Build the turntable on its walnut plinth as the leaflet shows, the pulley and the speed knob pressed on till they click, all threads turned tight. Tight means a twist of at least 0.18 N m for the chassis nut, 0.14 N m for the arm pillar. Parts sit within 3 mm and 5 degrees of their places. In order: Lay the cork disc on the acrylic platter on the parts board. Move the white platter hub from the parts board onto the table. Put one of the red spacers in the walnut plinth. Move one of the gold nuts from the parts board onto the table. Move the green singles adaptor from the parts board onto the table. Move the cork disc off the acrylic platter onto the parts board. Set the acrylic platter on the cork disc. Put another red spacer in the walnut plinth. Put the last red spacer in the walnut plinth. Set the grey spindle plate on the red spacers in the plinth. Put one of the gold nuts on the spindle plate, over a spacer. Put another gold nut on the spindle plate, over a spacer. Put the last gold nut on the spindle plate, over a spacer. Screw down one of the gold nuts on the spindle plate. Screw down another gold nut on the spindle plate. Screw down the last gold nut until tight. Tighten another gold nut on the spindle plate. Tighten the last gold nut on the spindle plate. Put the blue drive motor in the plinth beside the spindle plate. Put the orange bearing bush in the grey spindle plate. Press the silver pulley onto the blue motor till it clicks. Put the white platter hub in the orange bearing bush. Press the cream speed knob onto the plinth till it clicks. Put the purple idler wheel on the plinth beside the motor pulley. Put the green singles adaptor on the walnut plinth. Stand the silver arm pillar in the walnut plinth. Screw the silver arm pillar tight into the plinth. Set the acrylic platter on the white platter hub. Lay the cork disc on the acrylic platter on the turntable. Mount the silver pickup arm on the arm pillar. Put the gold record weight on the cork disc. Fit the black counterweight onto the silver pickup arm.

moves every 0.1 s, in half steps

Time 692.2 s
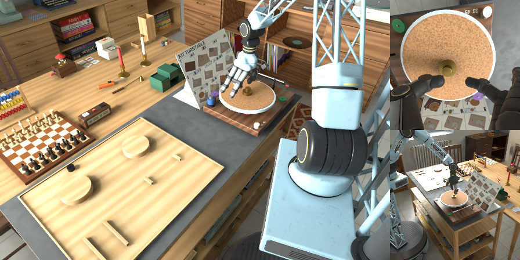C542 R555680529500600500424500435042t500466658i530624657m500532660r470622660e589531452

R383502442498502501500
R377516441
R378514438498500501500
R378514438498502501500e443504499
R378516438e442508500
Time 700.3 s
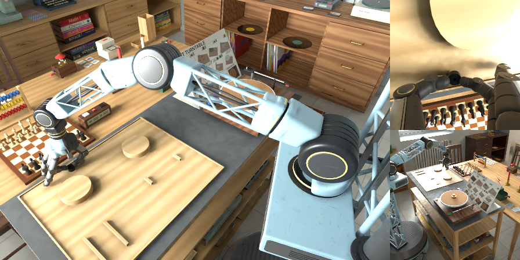C542 R368716435495600496419494441020t500477658i530602674m500520660r470596676e472594421

Rt500500501i500501500m500499500
Rt500499500m500501500
Ri500501499
Rt500498500m500502500
Rt500498500m500502500r500502499
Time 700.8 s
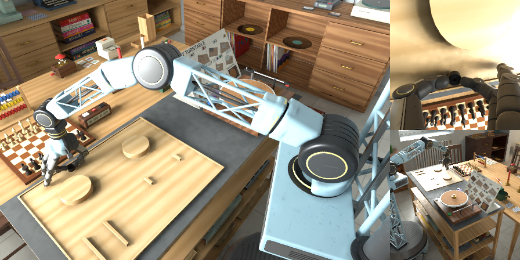C542 R368716435495600496419494441023t500475658i530602674m500521660r470596676e472594421

Rt500494500i500503498m500506500r500507497
Rt500490501i500514491m500510500r500516491
Rt500493500i500515490m500508500r500517490
Rt500497500i500516488m500503500r500516489
Ri500510491r500513490
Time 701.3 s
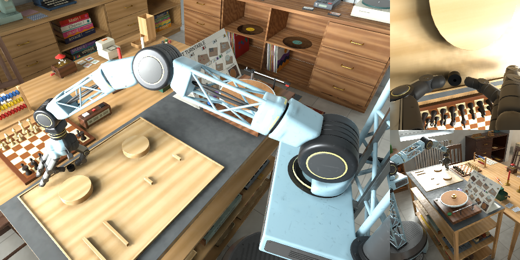C542 R368717435495600496419494441039t500468658i530617663m500530660r470616664e472594421

Rt500501500i500508493r500510492
R500500500i500505496r500507495
R500504500i500503497
R500508500i500505496
R500510500
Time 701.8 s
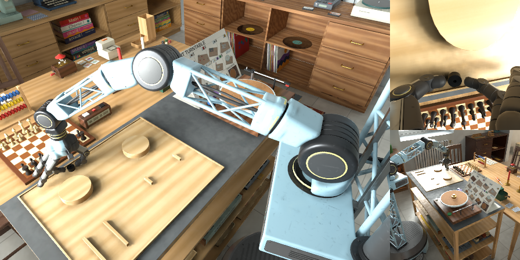C542 R368718435495600496419494442037t500469658i530623659m500530660r470625657e472595421

R500506500
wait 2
R502502499
hold
R500502500
hold
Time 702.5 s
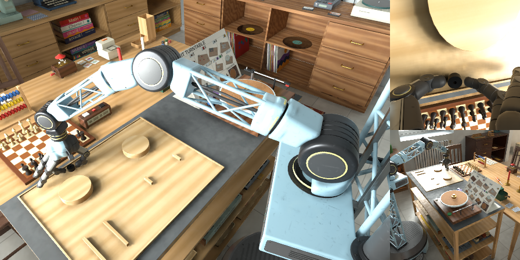C542 R368719435495600496419494441037t500469658i530624657m500529660r470624657e472595421

hold
Rt500501501m500498500
Rt500505500m500495500
Rm500495500
Rm500495500
Rt500503500m500495500
Rm500495500
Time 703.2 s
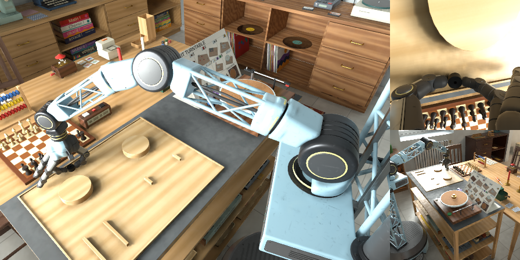C542 R368719435495600496419494442027t500473658i530624657m500523660r470624657e472595421

Rt500503500m500500499
Rt500499500m500499499
Rt500503498i500497502m500492496r500498501
Rt500508496i500493506m500483492r500495504
R500500500t500512494i500493506m500479489r500493506
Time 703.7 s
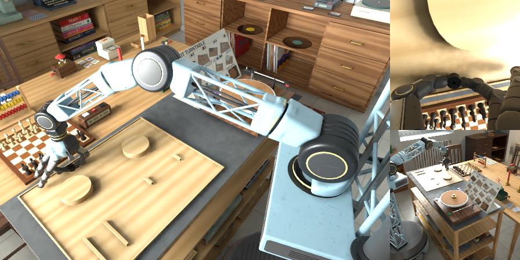C542 R368719435495600496419494441022t500474657i530620661m500519659r470621660e472595421

Ri500492506m500482491r500492506
Rt500513494i500492506m500481491r500492506
Rt500513495i500492506r500492506
Ri500492505r500492505
Ri500492505r500492505
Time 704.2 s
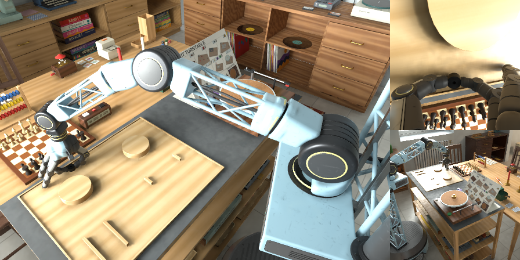C542 R368719435495600496419494441021t500475657i530610669m500519659r470610668e472595421

R500498500i500492505r500492505
R501494502i500492505r500492505
R501492502i500492504r500492504
R500490500
R500488500
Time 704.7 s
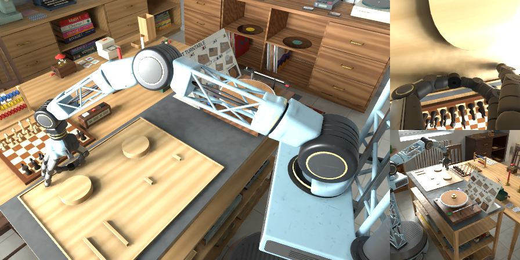C542 R368717435495600496419494442021t500475657i530600674m500520659r470597675e472594421

R500482500i500495502r500497501
R500476500
R502474499
R502484499
hold
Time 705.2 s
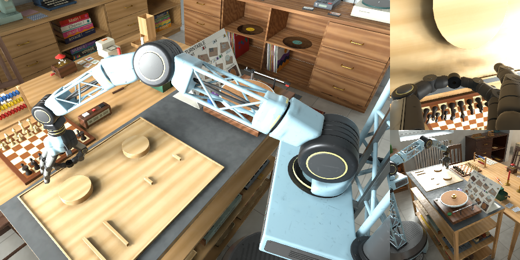C542 R368712435495600496419494442021t500475657i530596676m500520659r470595676e473591421

hold
hold
R500498500
R512486509e514482512
R534462521e531450524
R558452538500502500500
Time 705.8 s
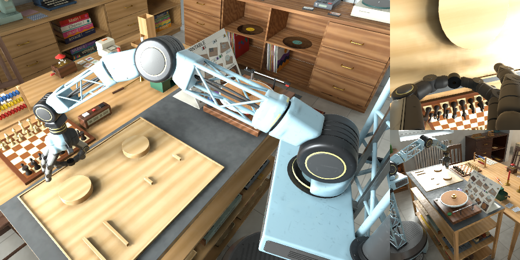C542 R371709437495600496419494441021t500475657i530596676m500520659r470595676e476587423

R577464549
R585482553
R587488556500502500500
R587488556
R589490555
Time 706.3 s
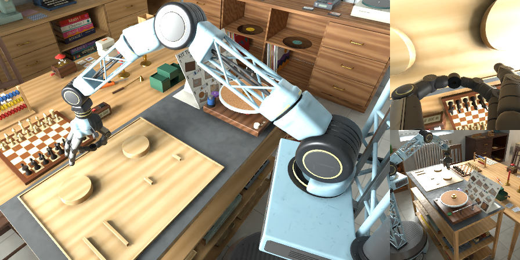C542 R391704449494600497418493443021t500475657i530596676m500520659r470595676e490569433

R587490556
R587488556499502498500
R587488556
R589490555499502498500
R589490555
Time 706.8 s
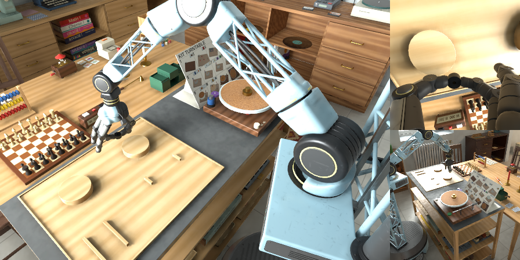C542 R416701465494600496418493444021t500475657i530596676m500520659r470595676e505558441

R587490556
R587490556499502498500
R589490558
R587490559
R585488560502502499500
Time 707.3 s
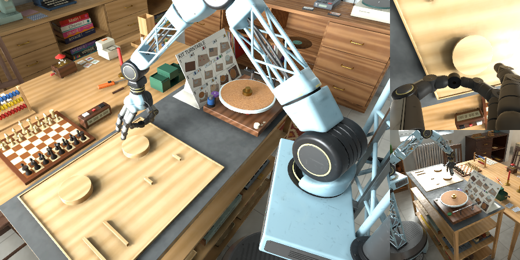C542 R438698479494600496417493445021t500475657i530596676m500520659r470595676e521550449

R584490558
R584490558
R585490560499502498500
R585490563
R582490563500502500500
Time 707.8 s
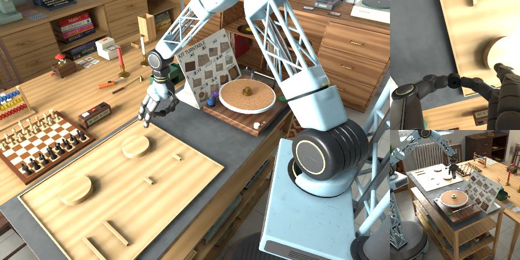C542 R462696496494600496416493446021t500475657i530596676m500520659r470595676e536546455

R582490563
R583490564
R583490564499502498500
R581490564e559500523
R581490564502502499500
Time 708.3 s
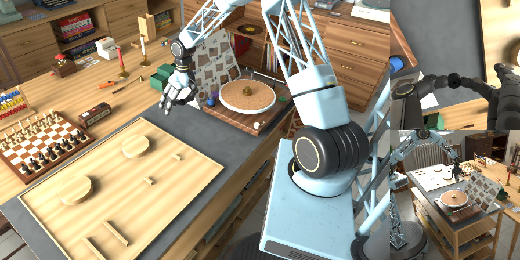C542 R484693513494600496415493447021t500475657i530596676m500520659r470595676e551544461

R580490567
R580490567500502500500
R579490568
R579490568500502500500
R577490569
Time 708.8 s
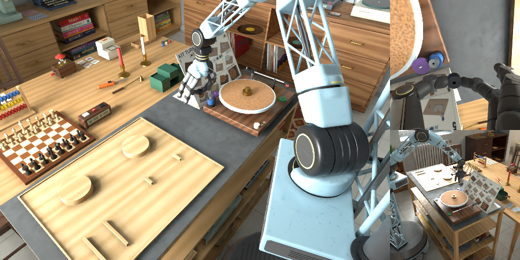C542 R505690531494600496415493448021t500475657i530596676m500520660r470595676e565546466

R577490569502502499500
R578490571
R577490569500502500500
R577490569500502500500
R577490572
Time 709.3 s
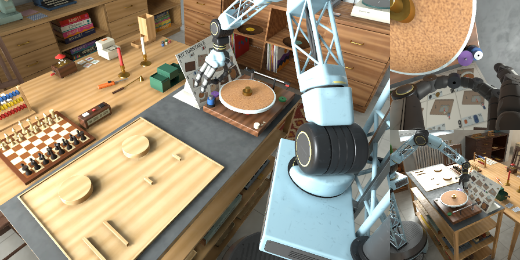C542 R526688550494600496414493449021t500475657i530596676m500520660r470595676e576551471

R574490572502502499500
R576490570
R576490570
R577490572500502500500
R574490572
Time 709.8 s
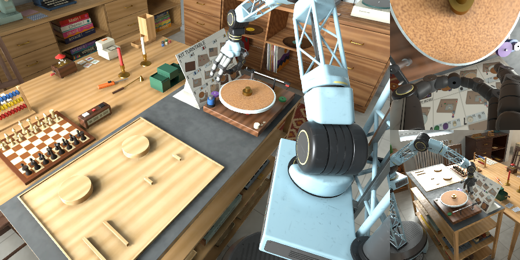C542 R546685569494600496413493450021t500475657i530596676m500520660r470595676e586559477

R576490570502502499500
R574492569502502499500
R573494567
R560504557
R540514538502502499500
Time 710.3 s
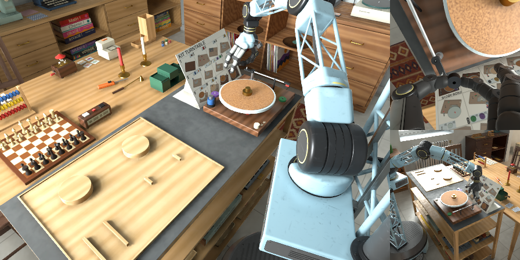C542 R564684585494600496413493451021t500475657i530596676m500520660r470595676e592572484

R518516516
R505508506
hold
hold
hold
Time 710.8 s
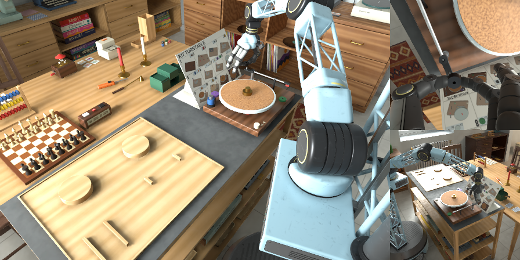C542 R567686589494600496413493452021t500475657i530596676m500520660r470595676e592575486

R509508505
R516516513
R513516510
hold
hold
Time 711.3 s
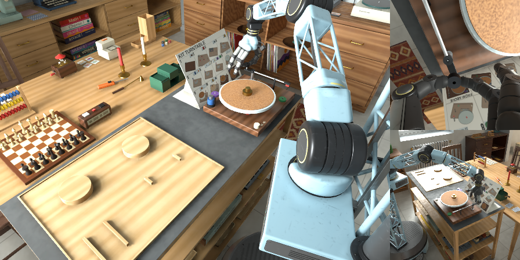C542 R570689591494600496413493452021t500475657i530596676m500520660r470595676e593579487

hold
R500502500
R502504499
R502508499
R502512499
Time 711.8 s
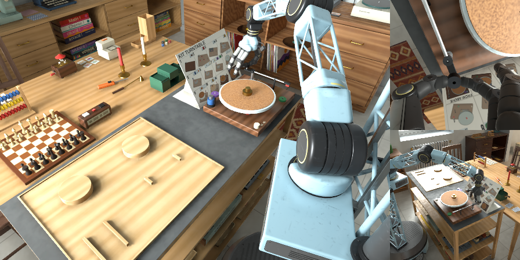C542 R570690591494600497413493452021t500475657i530596676m500520660r470595676e593579487

R499510498
hold
hold
hold
R500508500
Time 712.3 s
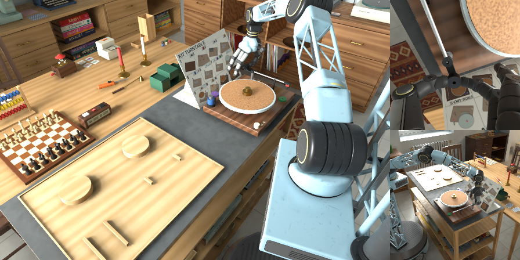C542 R570691591494600497413493452021t500475657i530596676m500520660r470595676e593579487

R500514500
R500512500
hold
hold
Rt500509495i500499501m500485493
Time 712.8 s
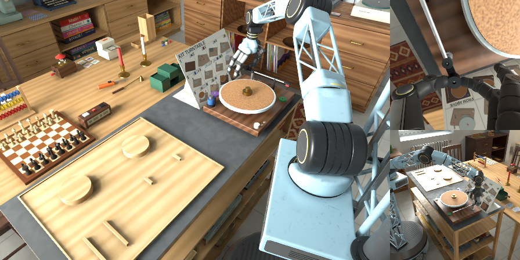C542 R570693591494600497413493452021t500475657i530596676m500520660r470595676e593580488

Rt500503498i500499500m500495498
Rt500499500i500500499m500499500
Ri500501500m500500499
Rt500499500i500501500m500500499
Rm500500499
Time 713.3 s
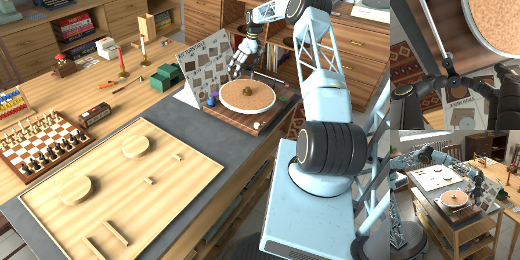C542 R570693591494600497413493452026t500473657i530596676m500522660r470595676e593580488

Rt500497500m500502500
Rt500493501i500509495m500508500r500510495
Rt500493500i500517491m500509500r500519489
Rt500497500i500517490m500506500r500520488
Rt500501500i500516489m500501500r500518488
Ri500513490r500511492
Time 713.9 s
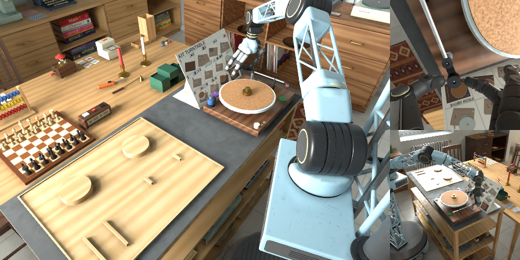C542 R570693591494600497413493452039t500467657i530612667m500530660r470614665e593580488

Ri500510492r500507494
Rr500504496
hold
hold
Ri500501499
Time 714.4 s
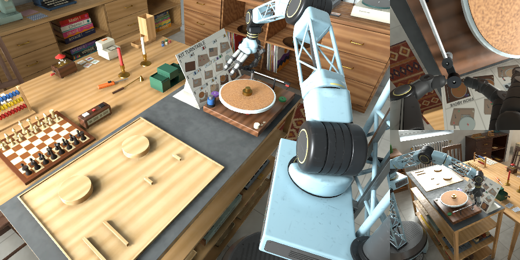C542 R570693591494600497413493452037t500469658i530624658m500529660r470624657e593580488

R500494500
R500466500e509486493
R500434497
R502416493
R500414487
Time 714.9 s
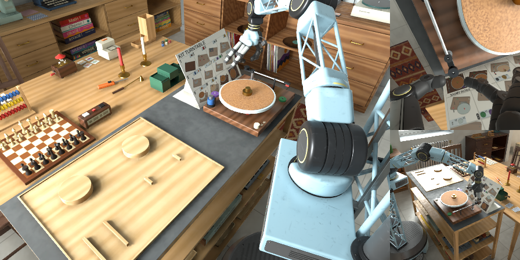C542 R570680590494600497413494452037t500469658i530625657m500529660r470624657e594575485

R502416473498500501500
R505418458
R508418448
R506424449
R502452468
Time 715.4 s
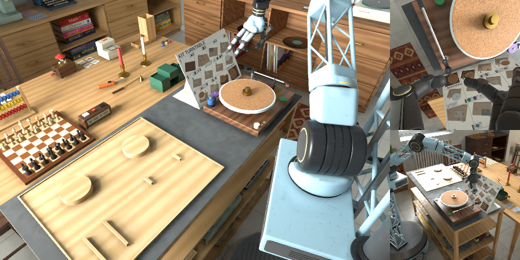C542 R571659579494600497413493452037t500469658i530625657m500529660r470624657e597556474

R500482487
R499502498
hold
hold
hold
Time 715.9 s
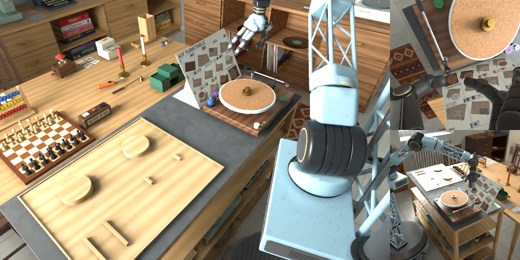C542 R571658578494600496413493452037t500469658i530625657m500529660r470624657e597554473

hold
hold
hold
hold
hold
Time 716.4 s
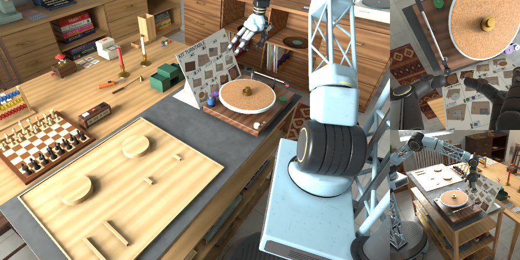C542 R571658578494600496413493452037t500469658i530625657m500529660r470624657e597554473

hold
hold
hold
hold
hold
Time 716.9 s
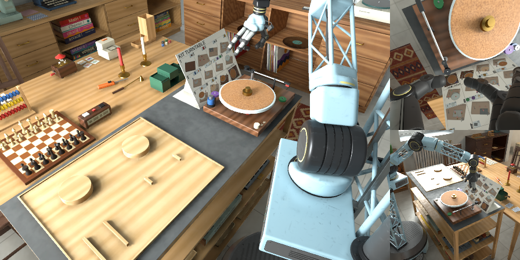C542 R571658578494600496413493452037t500469658i530625657m500529660r470624657e597554473

done
